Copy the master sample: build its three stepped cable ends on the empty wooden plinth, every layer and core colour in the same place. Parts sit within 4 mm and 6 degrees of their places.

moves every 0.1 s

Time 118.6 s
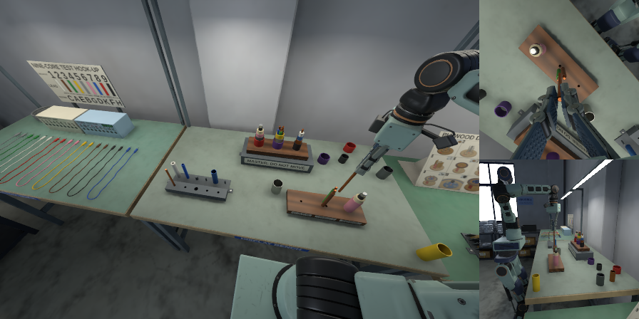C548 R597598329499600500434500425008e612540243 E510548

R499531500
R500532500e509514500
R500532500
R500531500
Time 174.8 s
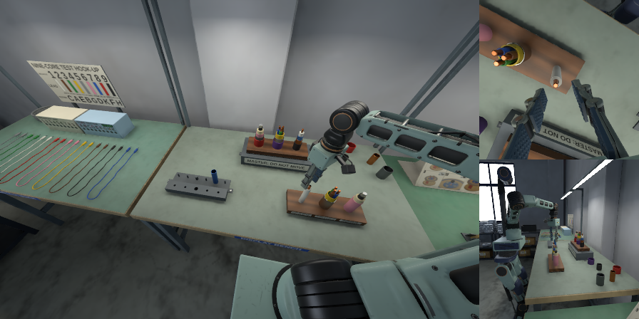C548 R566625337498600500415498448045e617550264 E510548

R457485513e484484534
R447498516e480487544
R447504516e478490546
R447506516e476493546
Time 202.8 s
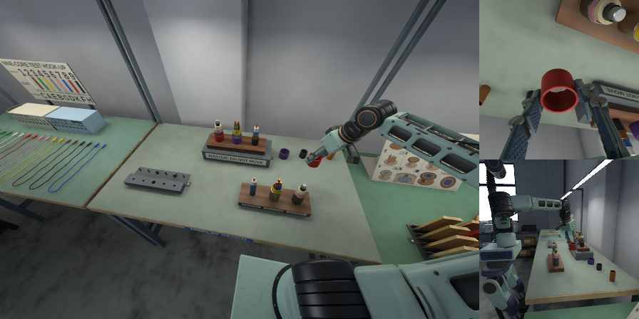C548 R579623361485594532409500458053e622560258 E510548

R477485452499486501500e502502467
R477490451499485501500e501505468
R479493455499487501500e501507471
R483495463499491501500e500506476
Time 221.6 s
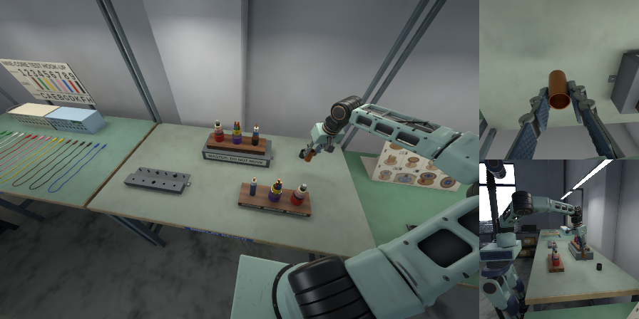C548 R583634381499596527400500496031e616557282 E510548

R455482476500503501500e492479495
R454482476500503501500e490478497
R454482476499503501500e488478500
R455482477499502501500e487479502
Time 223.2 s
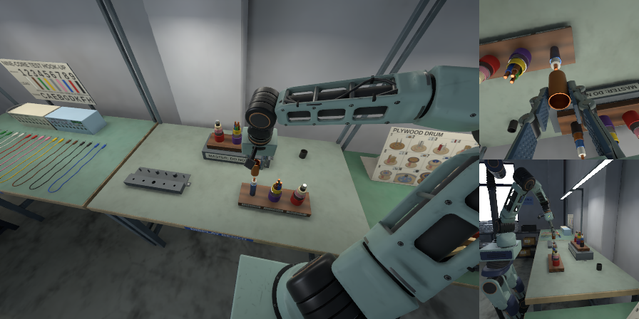C548 R515613346502597526401500511031e589525287 E510548

hold
R500502500
R500512499
R500523500
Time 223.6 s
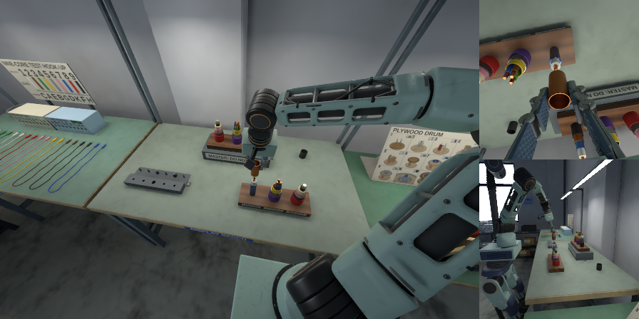C548 R515615346502597525401499511031e588525288 E510548

R500529500e497505510
R500528500e498506511
R501524499e498504509
R500518500e498503507
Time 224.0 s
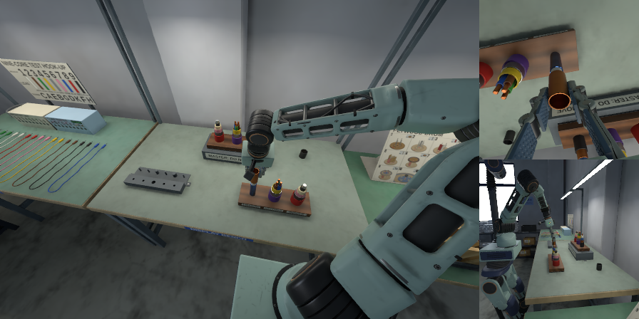C548 R515627346502597525401500511031e587527292 E510548

R500513500e498503506
R500511500
R500516500
R500522500
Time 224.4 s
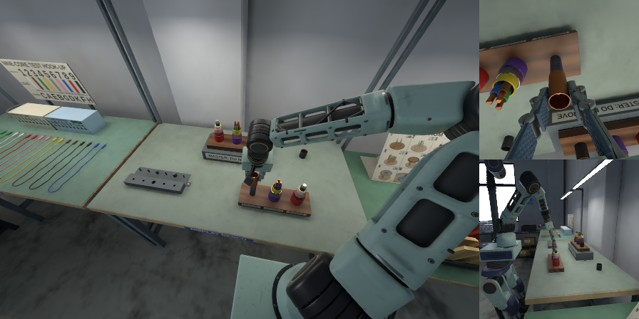C548 R515632346502597525401500511031e586528296 E510548

R500526500e496508514
R500528499e497510516
R500529500e496511517
R500527500e496511516
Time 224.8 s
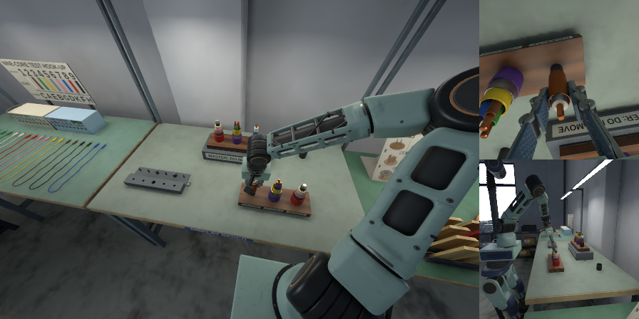C548 R515646346502597525401500511031e584532303 E510548

R500520500e497509512
R500513499500500500514
R500507499
hold
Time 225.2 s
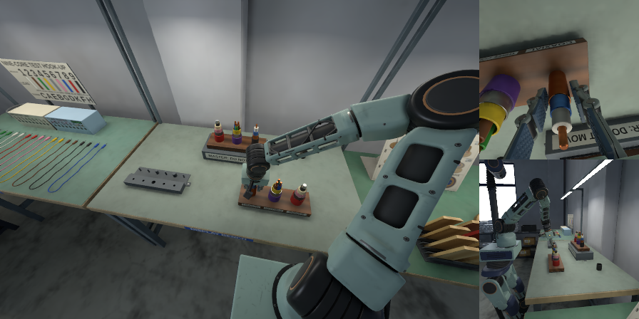C548 R515653346503597525401500511044e583535307 E510548

hold
hold
hold
R500487501
R499473501
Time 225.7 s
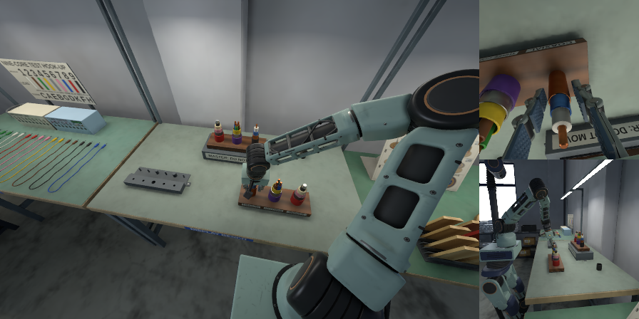C548 R515652345503597525401500511045e583534305 E510548

R499465500e505485479
R500463499500500500520e507487478
R501461500e507488478
R502461502e507491480
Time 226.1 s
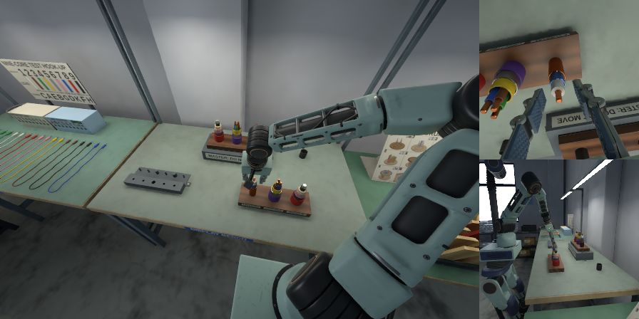C548 R515634346502597526401499511054e585527296 E510548

R511465511499500500500e513499483
R523472521498500500500e518506487
R533487528497500500500e520513495
R538500532496500500500e519518502
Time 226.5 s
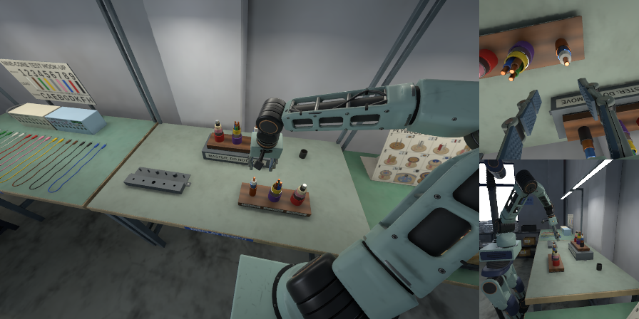C548 R524623353502597524401499511065e592529290 E510548

R540510534496500500500e517521506
R539514533496500500500e514522508
R539514533496500500500e512522510
R538514533497501500500e510521511
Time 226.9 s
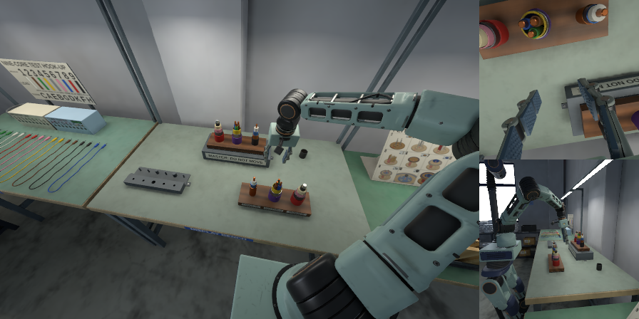C548 R541628367501599516401499511065e599539293 E510548

R539515534497501500500e508522513
R539515533497500500500e506522514
R538514533497500500500e503522516
R539514533497500499500e501523517
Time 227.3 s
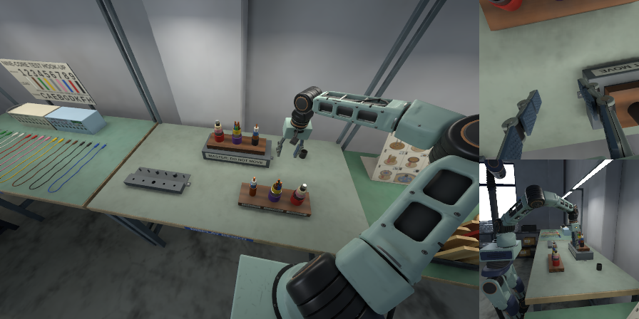C548 R559634382499599510401498511065e602549300 E510548

R538515533497500499500e498523519
R538515533497500500500e496523520
R537514533497500500500e493523521
R538514534497500499500e488525525
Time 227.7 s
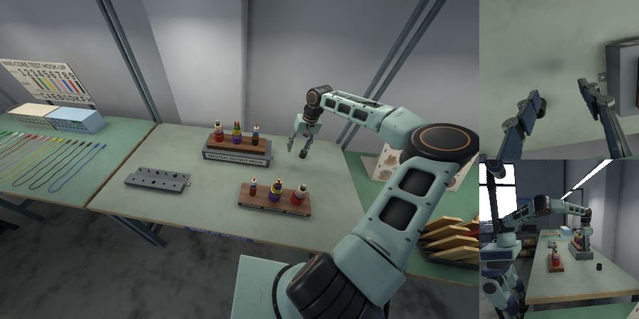C548 R575641396498600504401498511065e600560309 E510548

R537514534497500499500e483526526
R536514532498500499500e478525530
R530512527499500499500e478523525
R522508521500500499500
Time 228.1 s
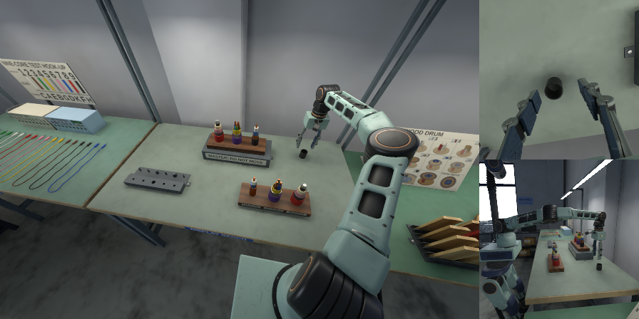C548 R591647408498600499401498511065e591572321 E510548

R512504512
hold
hold
hold
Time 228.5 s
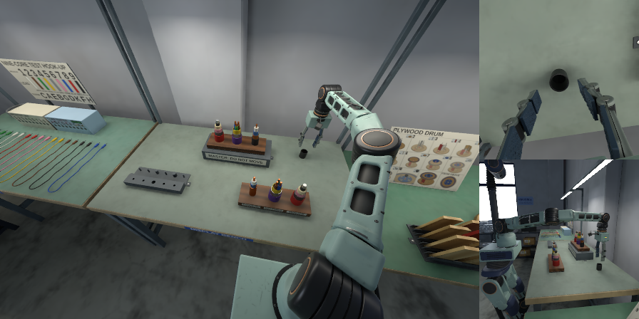C548 R594648411499600499401499511065e588574324 E510548

hold
hold
R500510500
R500521500
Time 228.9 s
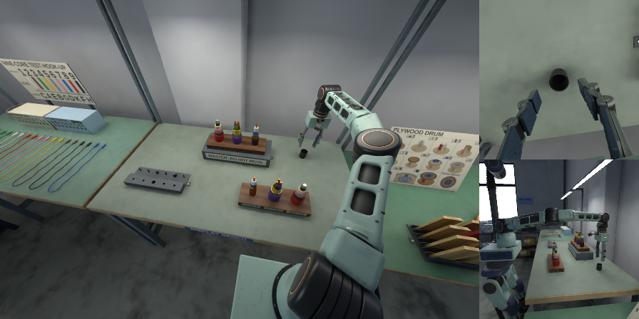C548 R594650412499600500401499511065e589575324 E510548

R500527500
R500526500
R500522500
R500518500
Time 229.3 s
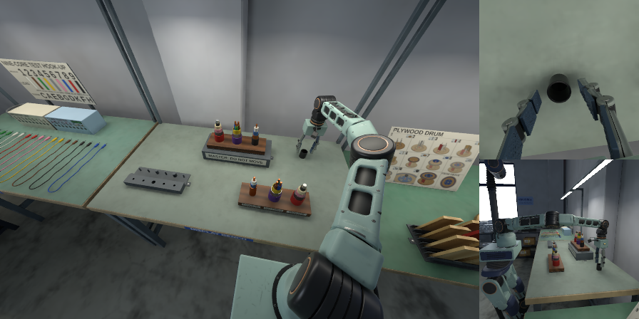C548 R594661411499600499401499511065e589580325 E510548

R500514500
R500511500
R500506500
hold
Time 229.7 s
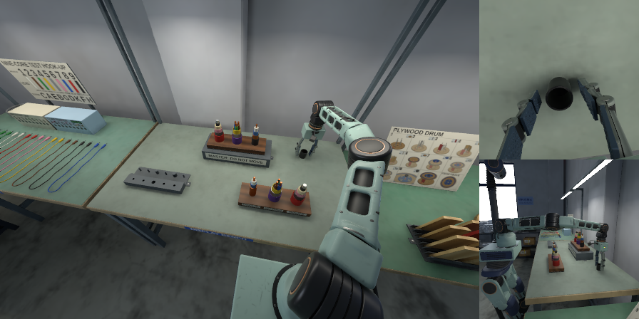C548 R594666411499600500401499511065e589582325 E510548

hold
hold
R500500500500500500464
hold
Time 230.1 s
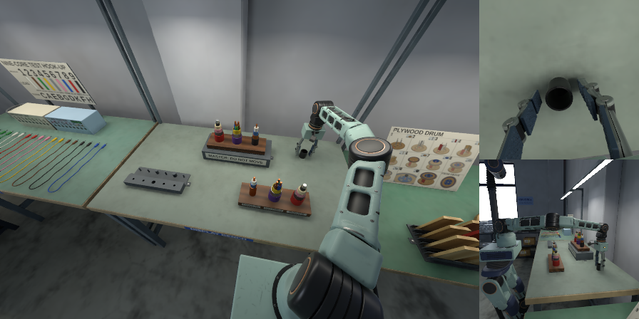C548 R594666411499600500401499511060e589582325 E510548

hold
hold
hold
hold
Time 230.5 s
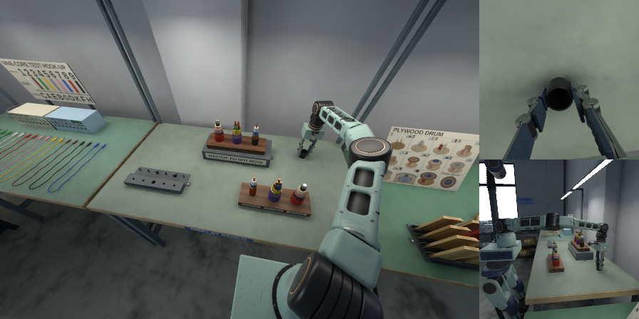C548 R594666411499600500401499511038e589582325 E510548

R498493499
R495481495e507489494
R486473488e513481488
R475474478e518475481
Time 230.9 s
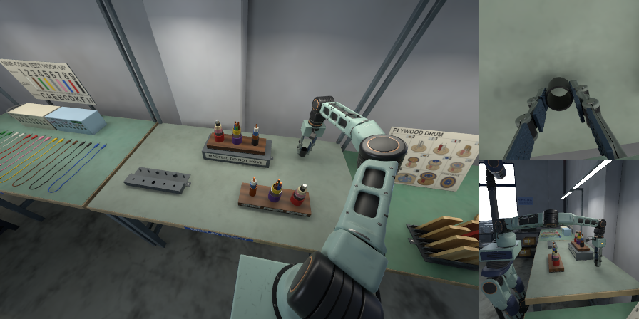C548 R589658408500600500401500511038e592577322 E510548

R467476472e517472479
R464477469e514473480
R463479469e509475483
R463480468e506476484
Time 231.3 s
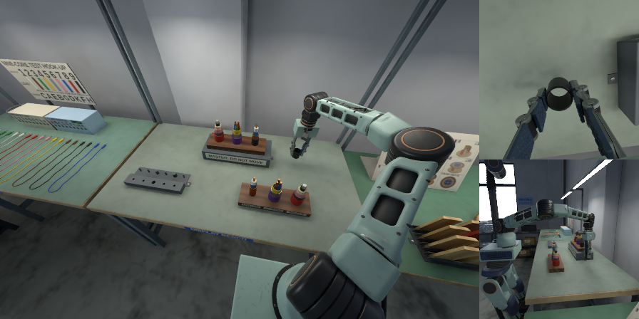C548 R574648395500600501401500511038e599565312 E510548

R463479468e503477486
R463478469e501478487
R463479469e499479489
R463479469e497479490
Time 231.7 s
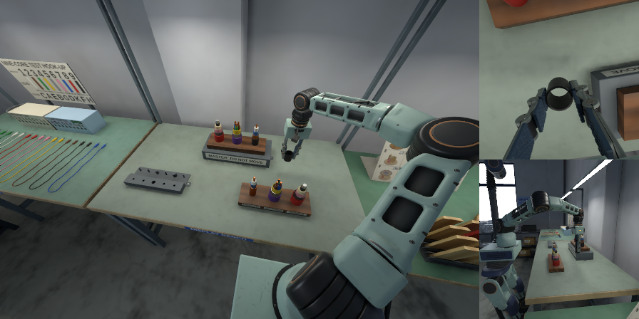C548 R558638381500600501401500511038e600554306 E510548

R462479469e495479491
R463479469e494480491
R463479469e493481492
R463478469e491481493
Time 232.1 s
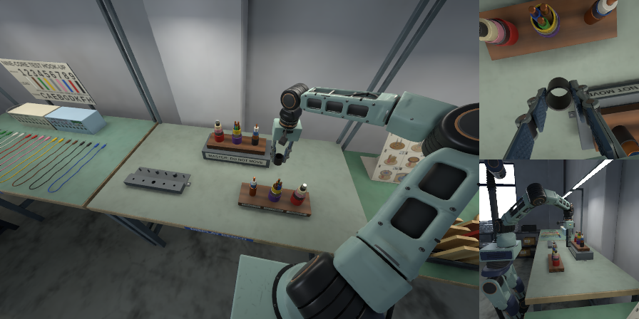C548 R542629368500600501401500511038e597545301 E510548

R463479469e490481494
R463479469e489482495
R462481469e488483496
R462485469e487485498
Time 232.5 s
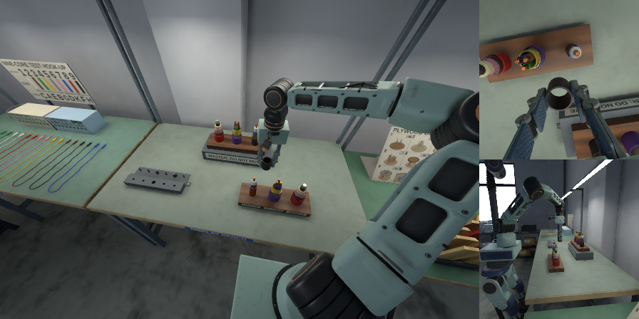C548 R526620355500600500401500511038e593536299 E510548

R465490472e487488500
R472494477e489491501
R482497485
hold
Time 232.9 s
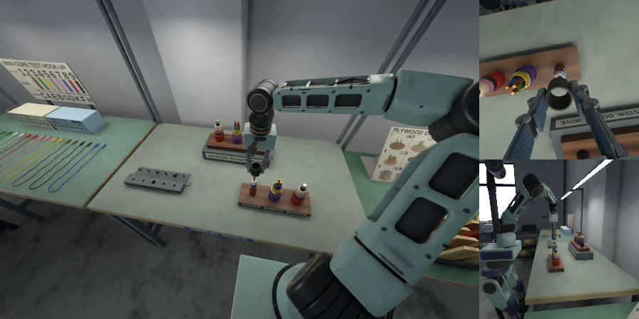C548 R515618346500600500401500511038e588531298 E510548

R498500499
hold
hold
R500512500
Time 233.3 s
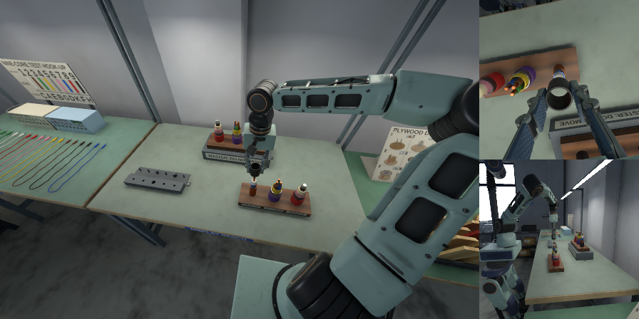C548 R515618346499600500401499511038e588532299 E510548

R500524500501500500500
R500530500e501508508
R500530500e501510510
R500529500e500510510
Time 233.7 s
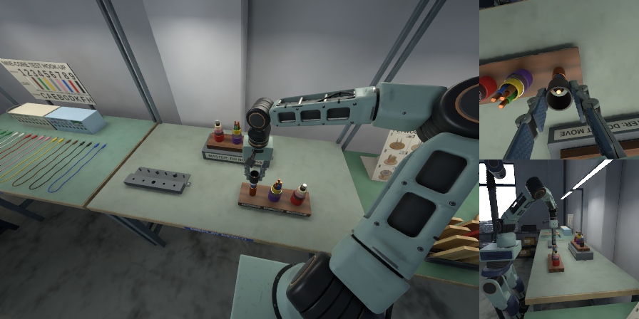C548 R515632346499600500401499511038e587535302 E510548

R500528500e500509510
R500522500e500507508
R500515500e500505505
R500512500e500504504
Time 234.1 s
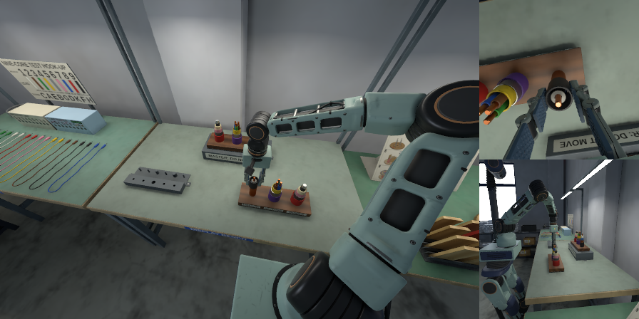C548 R515641346499600500401499511038e587538306 E510548

R501512500e500504504
R500517500e499507507
R500524500e498510510
R500527500e498511511
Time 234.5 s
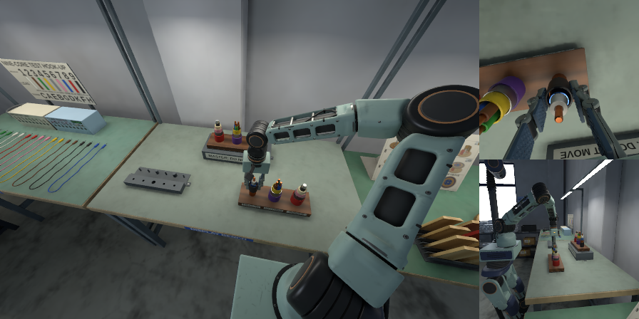C548 R515649346499600500401499511038e587541309 E510548

R500526500e498511511
R500521500e498509508
R500514500501500500514e499506505
R500506500
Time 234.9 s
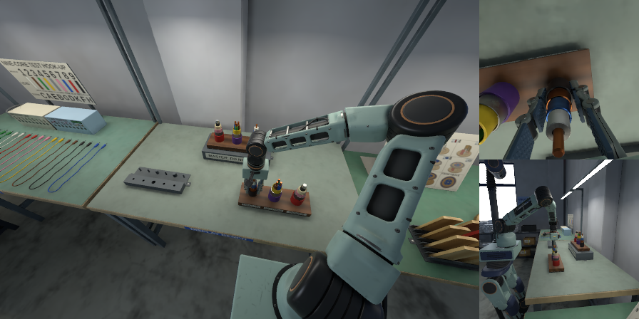C548 R515657346500600500401500511040e586545313 E510548

R500502500
hold
hold
hold
R500487500
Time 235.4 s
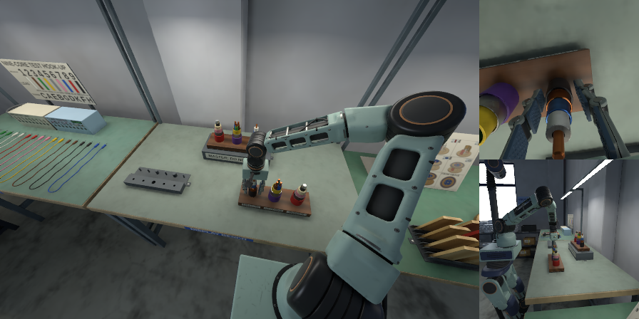C548 R515658346500600501401499511052e586546313 E510548

R499474501
R500465500e503485486
R500461500e504486484
R500457501e503484483
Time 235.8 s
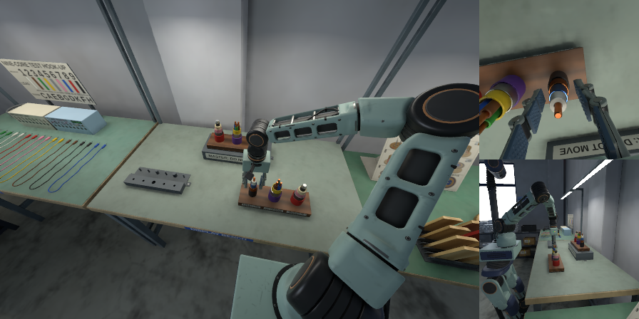C548 R515644346499600501401499511052e587539307 E510548

R500457500e502485484
R500457500e501486485
R500458500e500487486
R500458500e499488487
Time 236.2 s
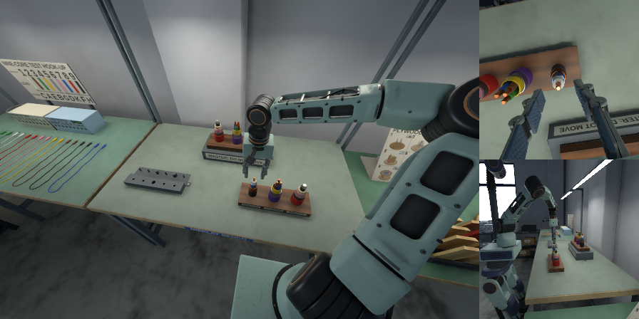C548 R515625346499600501401499511052e588533300 E510548

R500458500e498489488
R500465500e498491490
R500473500e497493494
R500485500e498497497
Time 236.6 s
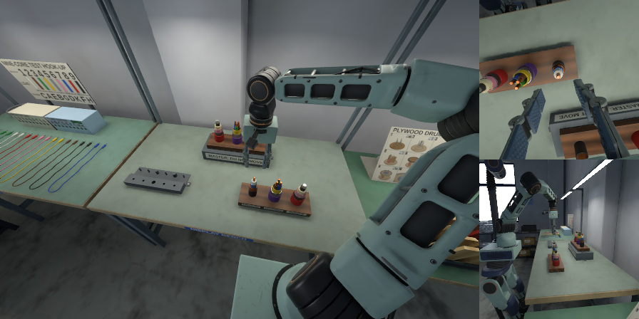C548 R515609346499600501401499511052e587529295 E510548

hold
hold
hold
hold
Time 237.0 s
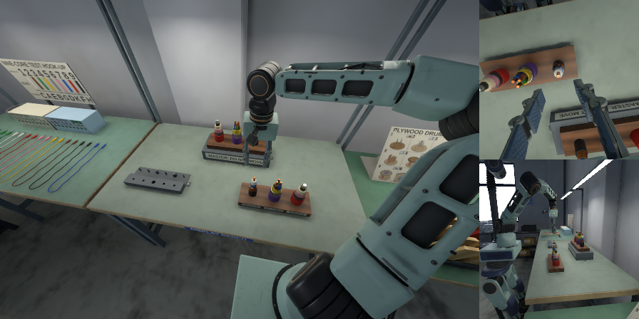C548 R515608346499600501401499511052e587528295 E510548

hold
hold
hold
hold
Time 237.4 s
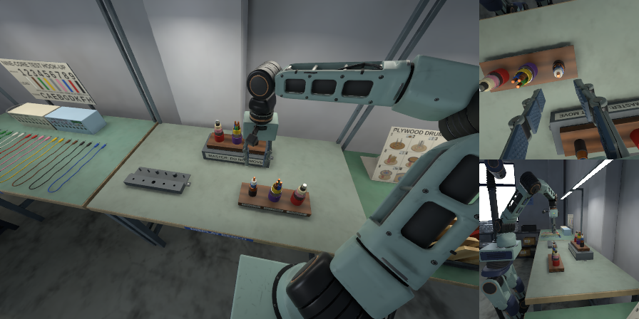C548 R515608346499600501401499511052e587528295 E510548

done
